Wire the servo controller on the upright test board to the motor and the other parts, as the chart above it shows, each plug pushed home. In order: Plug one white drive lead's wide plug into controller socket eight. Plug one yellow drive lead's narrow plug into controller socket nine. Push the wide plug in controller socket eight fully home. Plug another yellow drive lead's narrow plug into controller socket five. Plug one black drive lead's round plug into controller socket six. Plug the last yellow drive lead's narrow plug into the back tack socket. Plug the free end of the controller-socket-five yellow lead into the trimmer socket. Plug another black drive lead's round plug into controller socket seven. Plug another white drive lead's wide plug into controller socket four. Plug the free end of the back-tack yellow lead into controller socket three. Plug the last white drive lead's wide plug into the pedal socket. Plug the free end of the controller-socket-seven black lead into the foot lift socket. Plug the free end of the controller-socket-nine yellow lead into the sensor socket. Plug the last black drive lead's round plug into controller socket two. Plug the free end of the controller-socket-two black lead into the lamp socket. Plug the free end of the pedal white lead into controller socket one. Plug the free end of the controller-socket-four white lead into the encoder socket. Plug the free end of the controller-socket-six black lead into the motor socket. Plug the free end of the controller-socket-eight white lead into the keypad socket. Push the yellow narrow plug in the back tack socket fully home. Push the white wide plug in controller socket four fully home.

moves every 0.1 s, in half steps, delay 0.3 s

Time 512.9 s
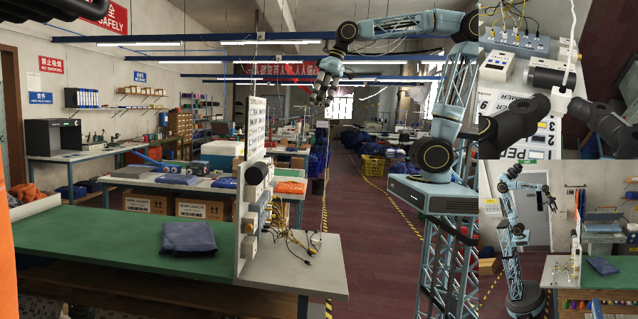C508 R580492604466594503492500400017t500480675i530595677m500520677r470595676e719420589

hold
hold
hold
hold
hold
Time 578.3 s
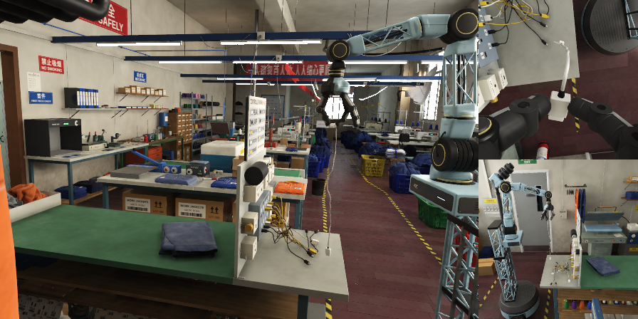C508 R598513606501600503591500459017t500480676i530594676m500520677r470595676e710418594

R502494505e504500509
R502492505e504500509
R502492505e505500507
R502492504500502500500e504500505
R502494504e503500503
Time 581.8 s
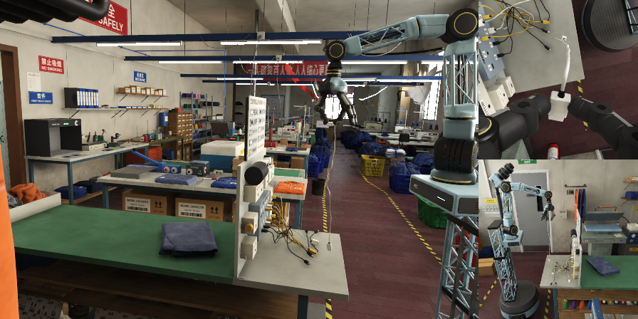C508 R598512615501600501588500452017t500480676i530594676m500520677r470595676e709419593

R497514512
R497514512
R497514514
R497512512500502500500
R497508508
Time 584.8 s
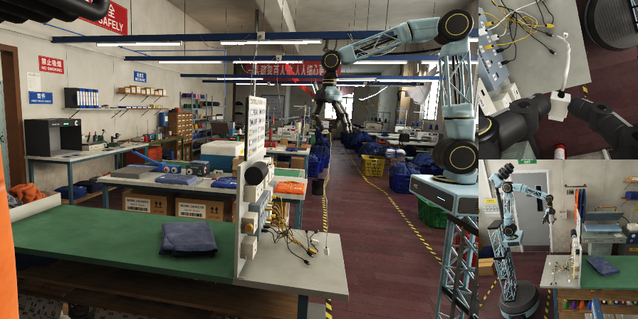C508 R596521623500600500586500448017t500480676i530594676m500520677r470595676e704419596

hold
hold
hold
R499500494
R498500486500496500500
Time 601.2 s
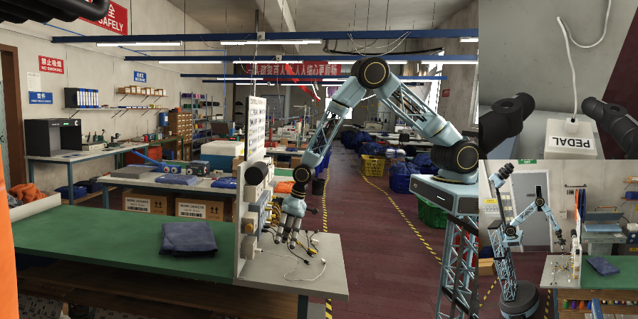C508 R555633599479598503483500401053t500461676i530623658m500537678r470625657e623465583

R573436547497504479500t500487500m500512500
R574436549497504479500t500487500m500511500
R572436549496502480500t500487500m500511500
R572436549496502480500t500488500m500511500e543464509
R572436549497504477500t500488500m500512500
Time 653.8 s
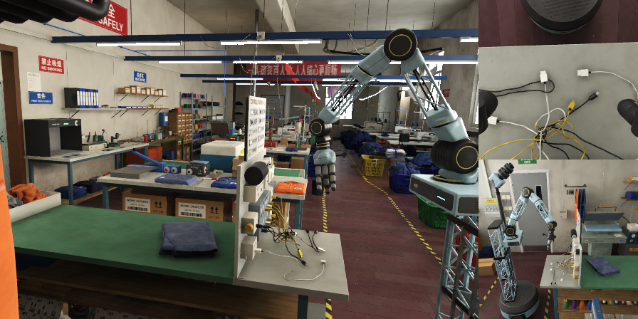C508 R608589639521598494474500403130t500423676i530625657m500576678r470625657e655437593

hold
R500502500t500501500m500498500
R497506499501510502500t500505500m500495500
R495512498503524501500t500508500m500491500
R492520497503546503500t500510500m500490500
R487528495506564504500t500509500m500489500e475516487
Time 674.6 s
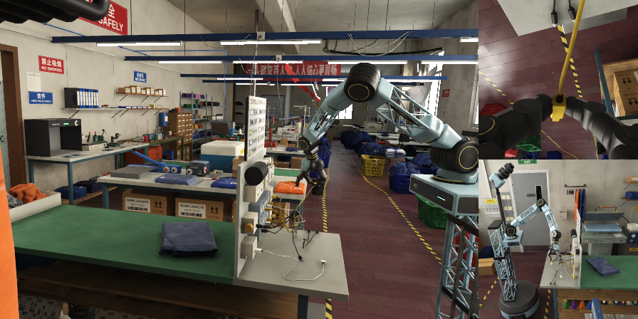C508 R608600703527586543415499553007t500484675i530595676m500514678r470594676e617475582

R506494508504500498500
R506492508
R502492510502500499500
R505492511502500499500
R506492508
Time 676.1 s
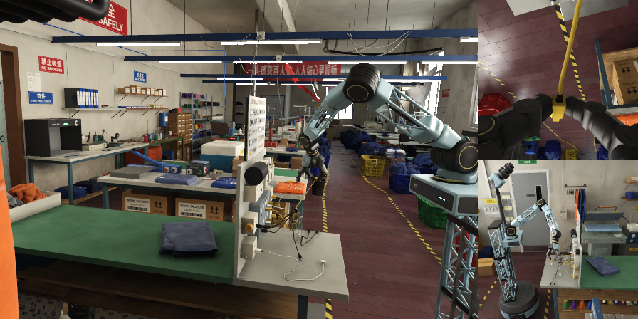C508 R610594710529583547415500553007t500484675i530595676m500514678r470594676e616475582

R505492511
R504492509502500499500
R504490509502500499500
R504490509502500499500
R504492509502500499500e497506497
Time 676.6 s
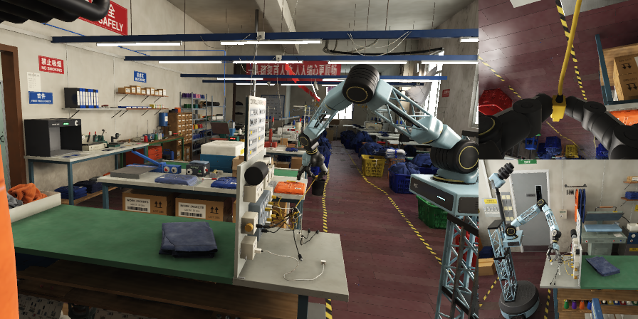C508 R611593712530582549415500553007t500484675i530595676m500514678r470594676e615476582

R504492509502500499500
R504492509502500499500
R505492511502500499500
R505492511502500499500
R505490511502500499500
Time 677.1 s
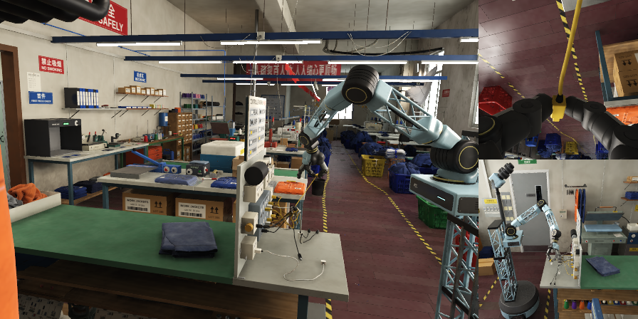C508 R611591714531581550415500553007t500484675i530595676m500514678r470594676e615477582

R501500497500500500500
hold
hold
R501500502
hold
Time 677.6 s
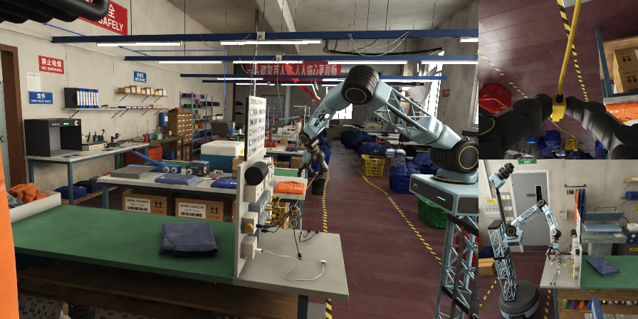C508 R612590716531580551415500552007t500484675i530595676m500514678r470594676e615477582

hold
hold
hold
hold
hold
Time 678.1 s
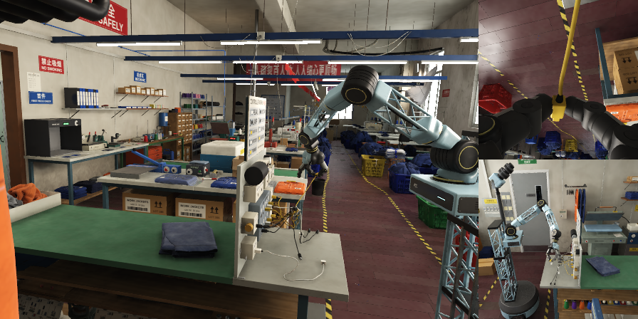C508 R612590716531580551415500552007t500484675i530595676m500514678r470594676e615477582

hold
hold
hold
hold
hold
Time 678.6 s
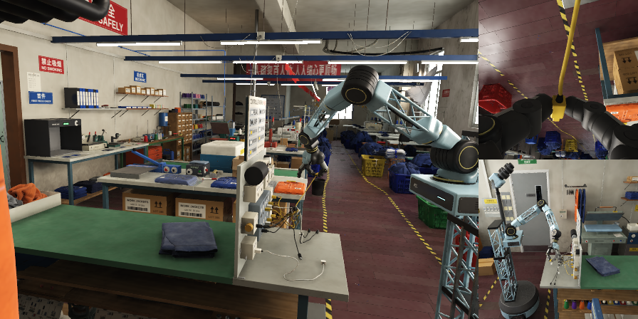C508 R612590716531580551415500552007t500484675i530595676m500514678r470594676e615477582

hold
hold
hold
hold
hold
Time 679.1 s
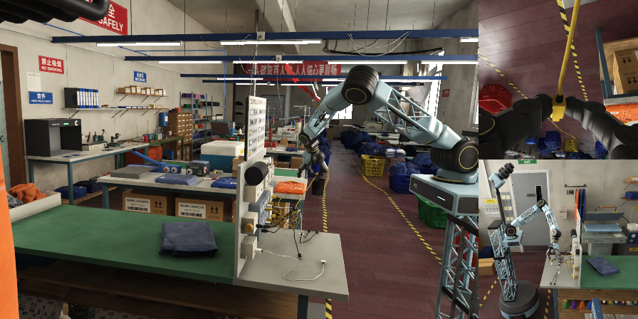C508 R612590716531580551415500552007t500484675i530595676m500514678r470594676e615477582

hold
hold
hold
hold
hold
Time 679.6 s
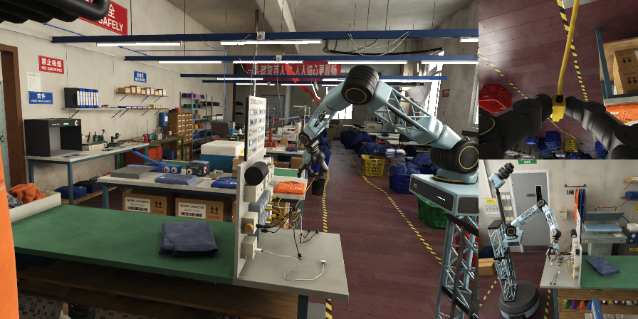C508 R612590716531580551415500552007t500484675i530595676m500514678r470594676e615477582

hold
hold
hold
hold
hold
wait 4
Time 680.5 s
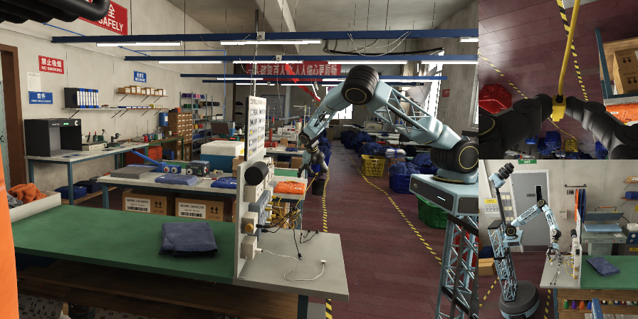C508 R612590716531580551415500553007t500484675i530595676m500514678r470594676e615477582

hold
hold
hold
hold
hold
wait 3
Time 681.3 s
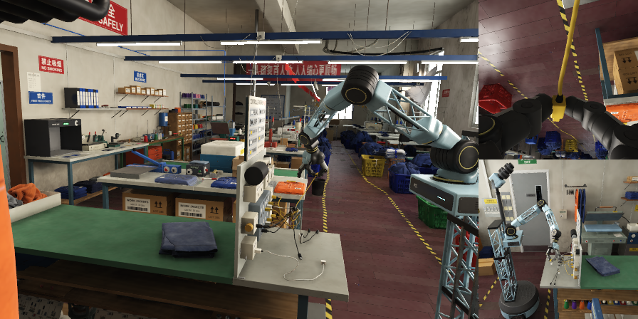C508 R612590716531580551415500553007t500484675i530595676m500514678r470594676e615477582

hold
hold
hold
hold
hold
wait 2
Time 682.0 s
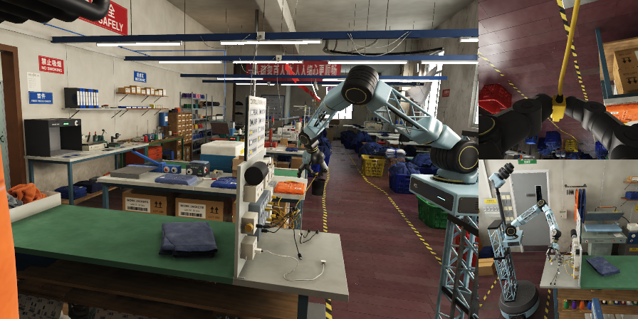C508 R612590716531580551415500553007t500484675i530595676m500514678r470594676e615477582

hold
hold
hold
hold
hold
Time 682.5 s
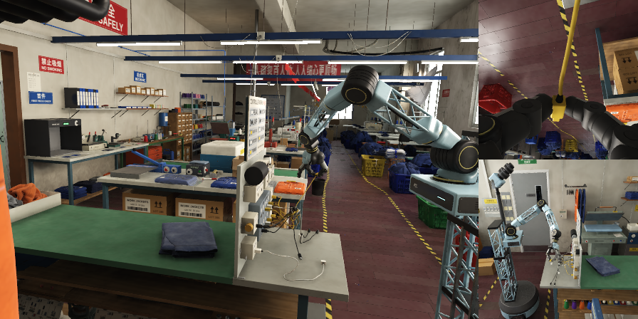C508 R612590716531580551415500553007t500484675i530595676m500514678r470594676e615477582

hold
hold
hold
hold
hold
hold
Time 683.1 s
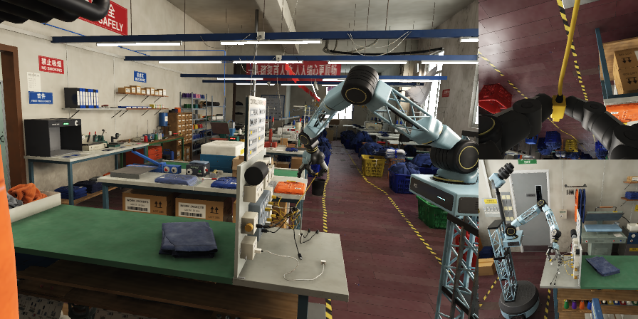C508 R612590716531580551415500553007t500484675i530595676m500514678r470594676e615477582

hold
R504508494500504500500
R508518483498510501500
R511534469496516502500
R512548458497524503500
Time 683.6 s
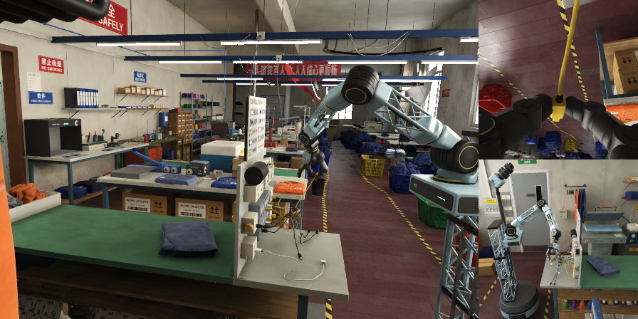C508 R612590715531580551415500553007t500484675i530595676m500514678r470594676e614478582

R515556450497528503500
R516558447496530502500
R518560446495530502500
R519562448495530504500e483540490
R519560448497530503500e483538492
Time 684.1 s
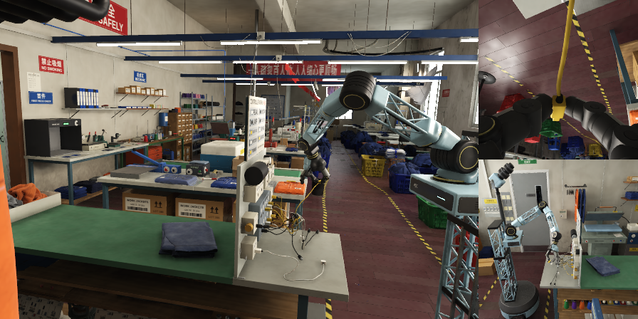C508 R615601705539582542427499568007t500484675i530595676m500514678r470594676e610486578

R518558446497530503500e485534496
R515554443495532504500e488528497
R512552442495532504500e489526496
R507546436496534506500e493520494
R504542430496538506500e496516491
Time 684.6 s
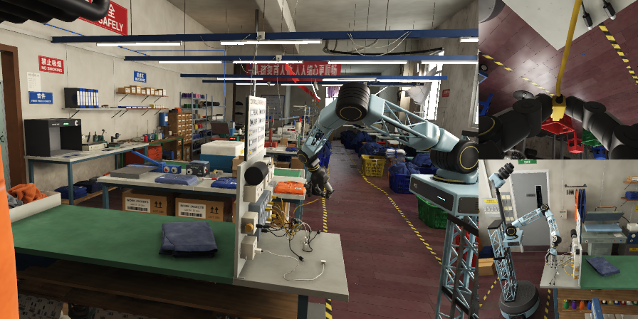C508 R621617690546584528449499586007t500484675i530595676m500514678r470594676e606496576

R502538429496538506500e497514493
R503536431498538505500e497512493
R503536431498540505500e498508490
R504538429499540507500e499508492
R502538429499538507500e500506491
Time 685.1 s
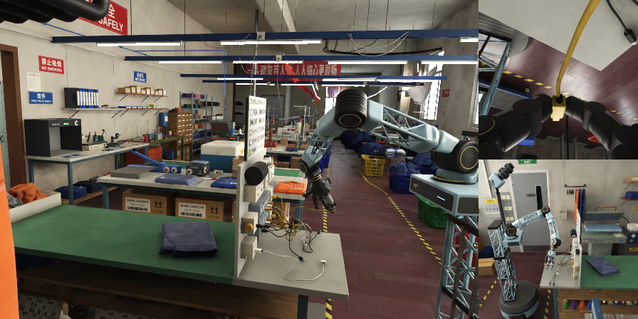C508 R622628674549587512477499597007t500484675i530595676m500514678r470594676e605500573

R499536428499538507500e500504491
R493530429498540505500e501504487
R487522429500540504500
R476514430499540503500
R467508429498540501500
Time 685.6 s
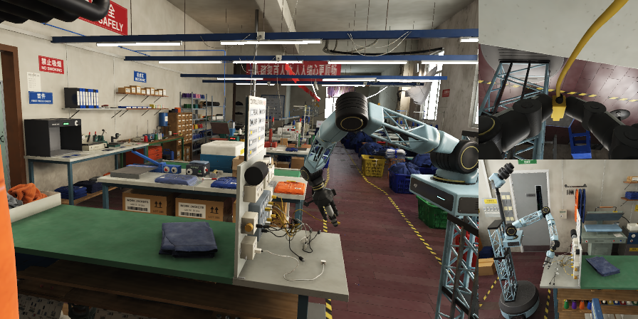C508 R622639652544589493517499599007t500484675i530595676m500514678r470594676e605503568

R461504430498542501500e505498482
R461504430498542501500e506498478
R461504430498542501500e506494480
R462504429498540501500e508490483
R464504433498538501500e508492483
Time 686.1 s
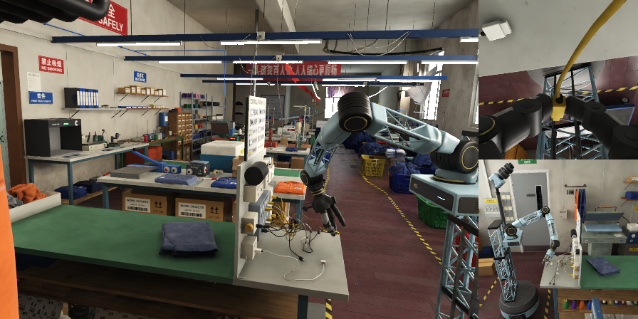C508 R616642635539590479549499587007t500484675i530595676m500514678r470594676e606503564

R466502436498534501500e509490481
R468500442498528501500e510490478
R472498447498522501500
R474498450498518501500
R474496450498516501500
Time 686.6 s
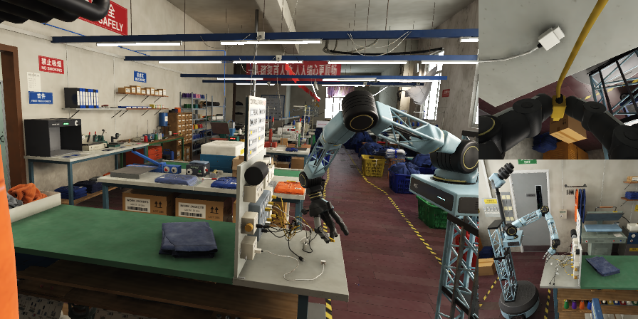C508 R605644614528590466578499562007t500484675i530595676m500514678r470594676e609501556

R473496453498516501500e511490480
R475496452497516499500e510494478
R475496452497516499500e510494478
R475496452498514501500
R476496450498514501500
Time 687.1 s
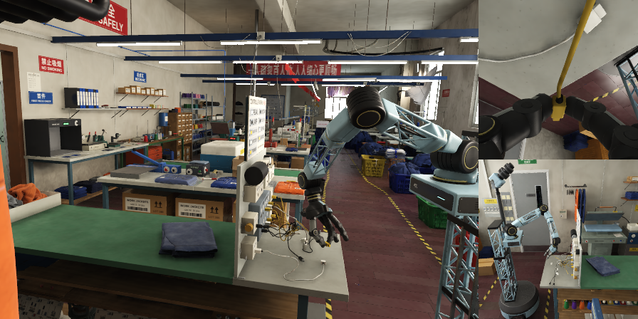C508 R597643601522590461587499549007t500484675i530595676m500514678r470594676e612498551

R476496450497516499500
R475496454498516501500e512492482
R479496457498514501500e512494482
R485498465498510501500e508496488
R490498478498508501500e504496494
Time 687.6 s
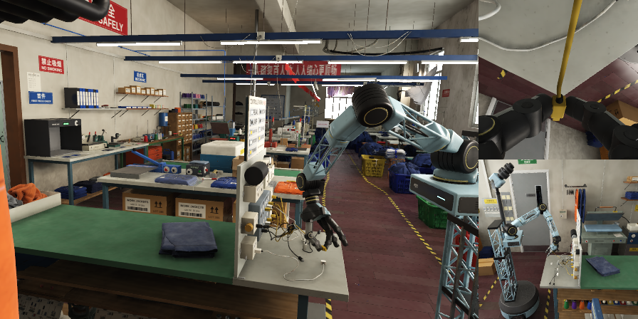C508 R590642588517589457594499535007t500484675i530595676m500514678r470594676e615496546

R495500489
hold
hold
hold
hold
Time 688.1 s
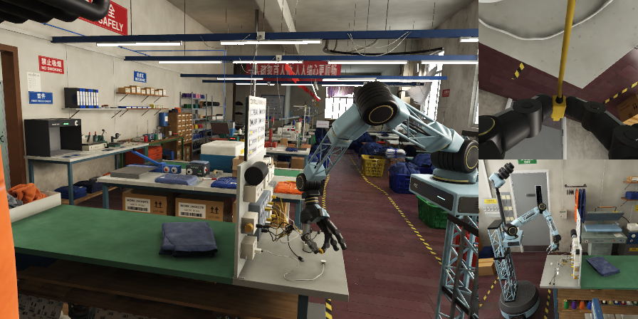C508 R587641581513589455596500528007t500484675i530595676m500514678r470594676e616495543

hold
hold
R500500500
hold
hold
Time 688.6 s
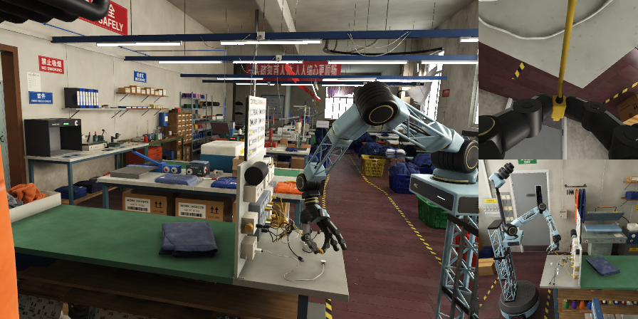C508 R587641581513589455596500529007t500484675i530595676m500514678r470594676e616495543

hold
hold
hold
hold
hold
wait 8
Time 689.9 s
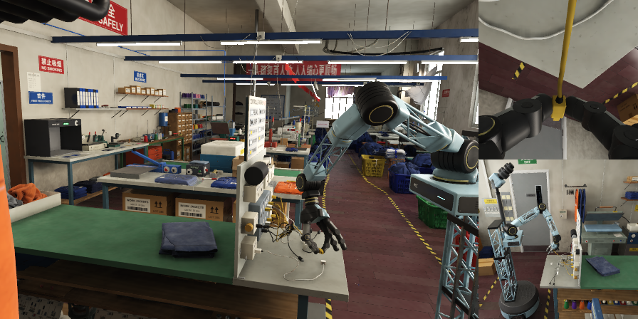C508 R587641581513589455596500529007t500484675i530595676m500514678r470594676e616495544

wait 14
R499500494
R500500489
R499500487
R499500487
R499500487
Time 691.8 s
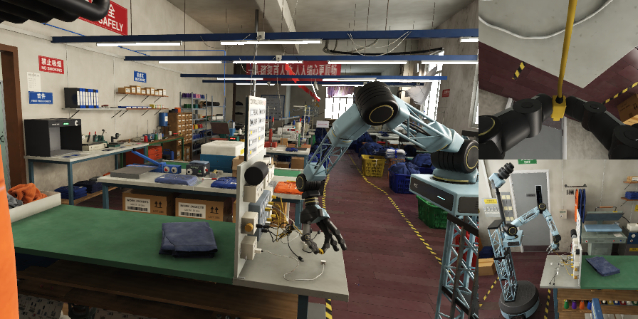C508 R587641580513589455596500529007t500484675i530595676m500514678r470594676e616495543

R499500487
R499500487
R499500487
R499498487
R499498487
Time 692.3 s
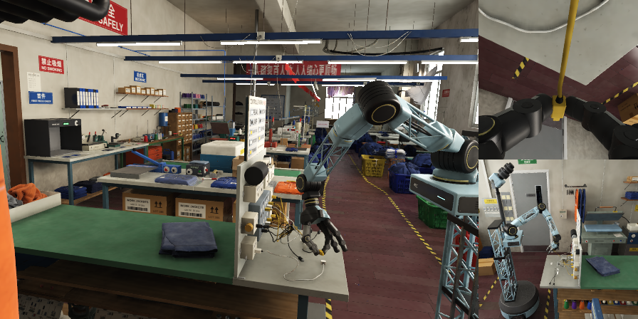C508 R586642577513589456596500529007t500484675i530595676m500514678r470594676e617494541

R499500487
R499500487e504504489
R498500486
R498500486
R498500486
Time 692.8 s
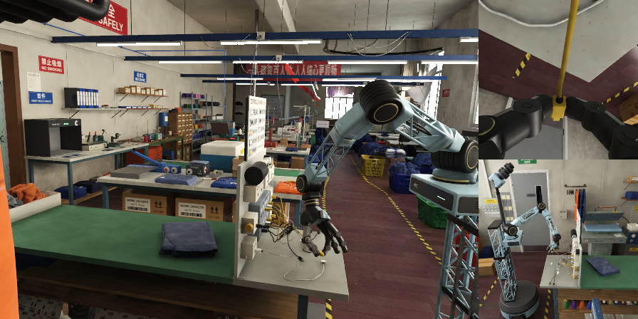C508 R586641575513589456596500529007t500484675i530595676m500514678r470594676e619494540

R499500487
R498500486
R498500486
R498500486
R498500486
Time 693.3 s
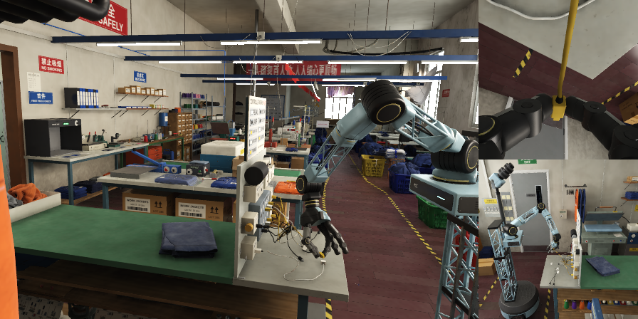C508 R585641571513589456596500529007t500484675i530595676m500514678r470594676e620494538

R498500486
R500500485
R500500485
R502500504
hold
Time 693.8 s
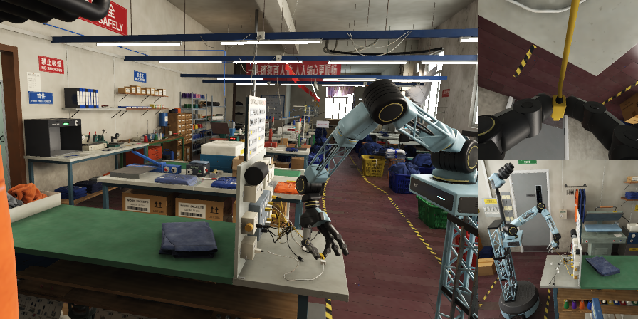C508 R585641569513589456596500529007t500484675i530595676m500514678r470594676e621493537

hold
hold
hold
hold
hold
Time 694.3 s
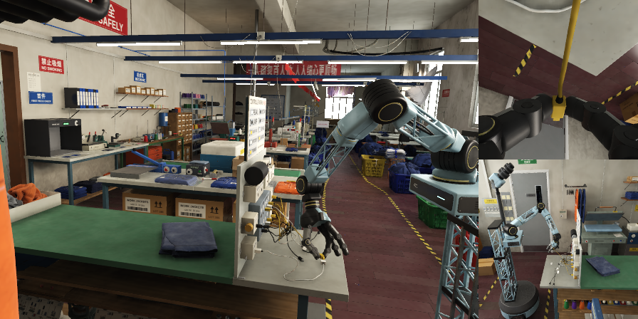C508 R585641569513589456596500529007t500484675i530595676m500514678r470594676e620493537

hold
hold
hold
hold
hold
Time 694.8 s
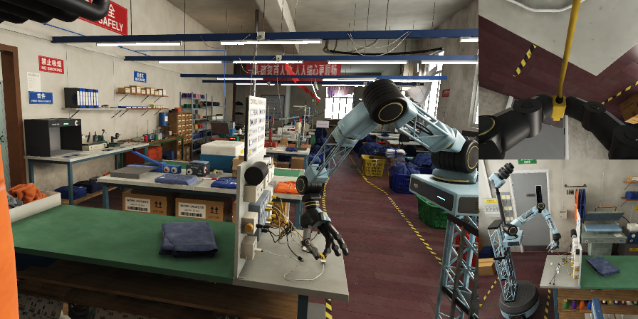C508 R585642569513589456596500529007t500484675i530595676m500514678r470594676e620493537

hold
hold
hold
hold
hold
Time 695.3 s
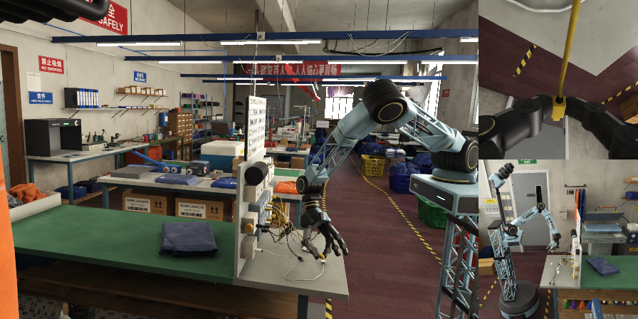C508 R585641569513589455596500529007t500484675i530595676m500514678r470594676e620493537

hold
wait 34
R499500494
R500500489
R499500487
R499500487
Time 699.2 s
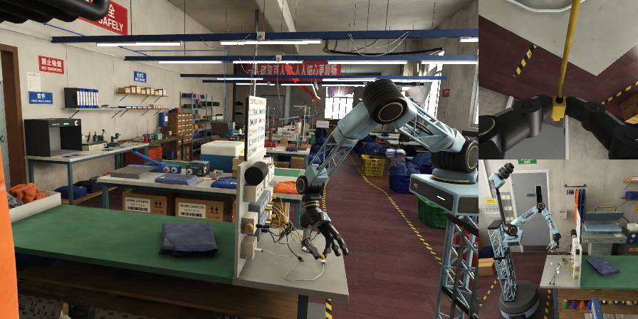C508 R585641569513589455596500529007t500484675i530595676m500514678r470594676e620493537

R498500486
R498500486
R500500485
R500500485
R500498485
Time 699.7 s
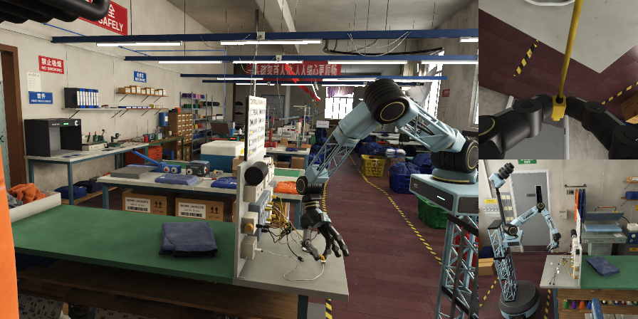C508 R584642566513589456596500529007t500484675i530595676m500514678r470594676e621493536

R498500486
R501500502
hold
R502500504
hold
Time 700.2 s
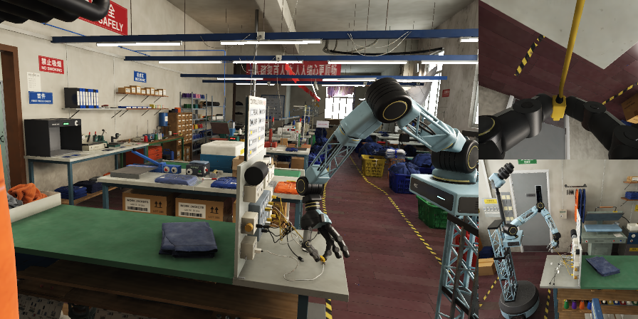C508 R584641563513589456596500529007t500484675i530595676m500514678r470594676e622492535

hold
hold
hold
hold
hold
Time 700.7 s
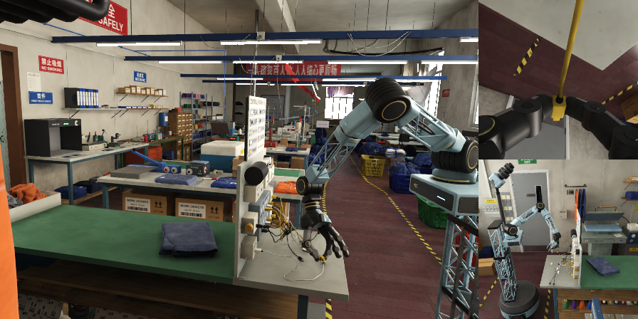C508 R584641564513589456596500529007t500484675i530595676m500514678r470594676e622492536

hold
hold
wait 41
R504498509500496500500
R509498525500494500500
R511494545500488500500
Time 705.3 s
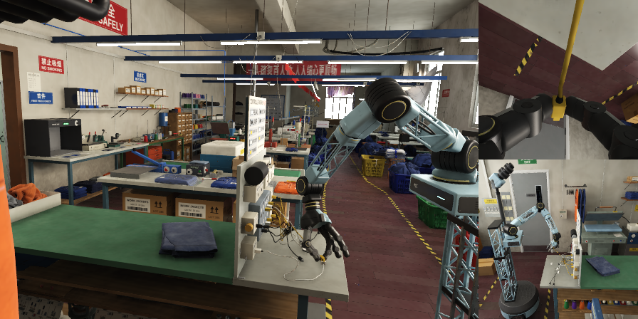C508 R584641564513589456596500529007t500484675i530595676m500514678r470594676e622492536

R517492563502484499500e484506524
R519490573502482499500e483508527
R520490576502480499500e482506530
R519490579501478502500e482504534
R520490581503478501500e482504534
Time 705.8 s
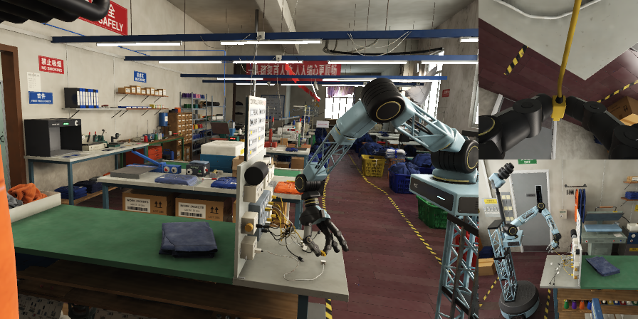C508 R588640577518589458592500540007t500484675i530595676m500514678r470594676e619493541

R521490578502478499500e483506531
R520488576502476499500e485506531
R524488579503470501500e486506528
R526486580503462501500e489502525
R528484579503454501500e492500521
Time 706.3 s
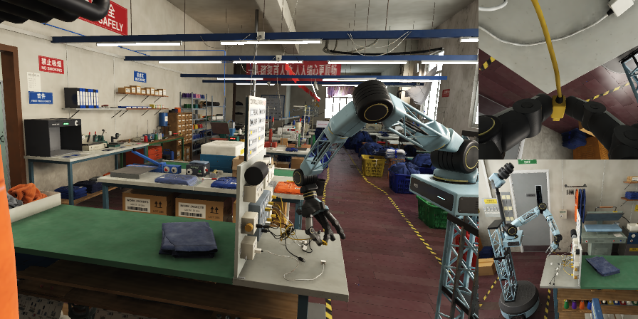C508 R593637596525589463583500556007t500484675i530595676m500514678r470594676e615493548

R530482579503448501500e496500515
R532482578503446501500e499496512
R535480579503446501500e500494511
R533480580503446501500
R532482578503444501500
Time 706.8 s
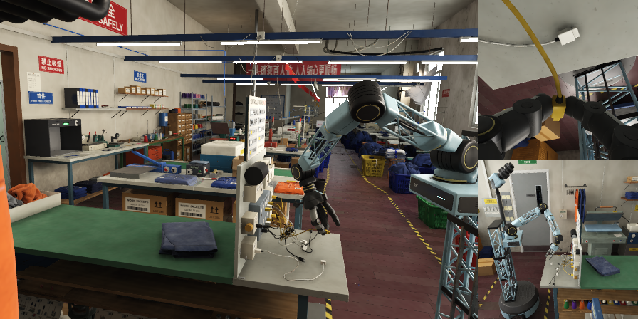C508 R601632620537590478550501586007t500484675i530595676m500514678r470594676e612493556

R532480578503444501500
R530478579503444501500
R521474578502438499500e509478505
R514470577504434498500e512476501
R504466575504428498500e517466504
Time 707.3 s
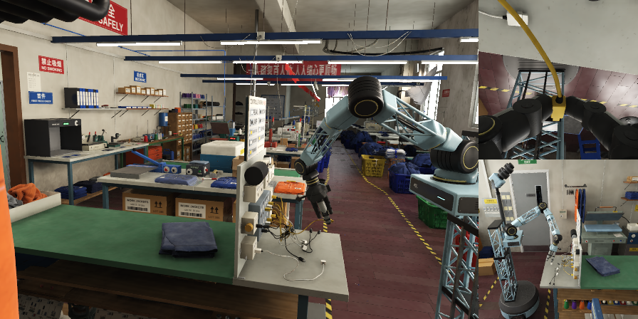C508 R610627642541591499501501600007t500484675i530595676m500514678r470594676e613488561

R499462577504424498500e522458510
R497460578504424498500e526450515
R496460576504424498500e529444527
R496460576504424498500e535434539
R499460577504424500500e542428556
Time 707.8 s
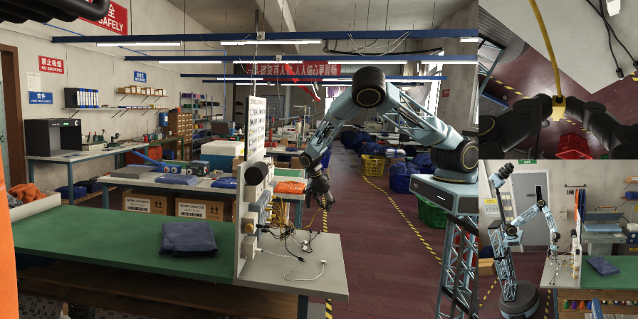C508 R611619661535591522445501584007t500484675i530595676m500514678r470594677e616480564

R498460575504422500500e551422572
R494462570503422501500e558418588
R486466558503430501500e560426592
R482472545503436503500e561436589
R480478533502444504500e558448584
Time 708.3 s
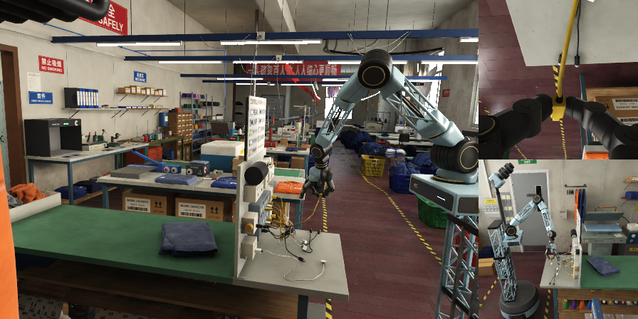C508 R610609682513590542404501527007t500484675i530595676m500514678r470594677e626462578

R483482525501454502500e552460573
R485484520501464502500e546468565
R485486515499466503500e546470565
R485488515499468503500e548474571
R486488517499466503500e554476574
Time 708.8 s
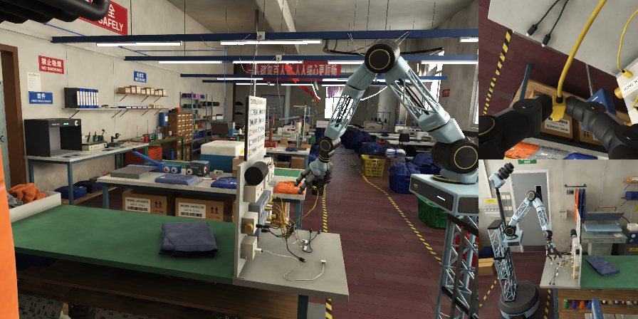C508 R604602693488589543404500473007t500484675i530595676m500514678r470594677e643446603

R488488518499470503500e552480569
R487488515499472503500e553482571
R489488516501474502500e551484567
R489490516498474501500
R489490514498474501500
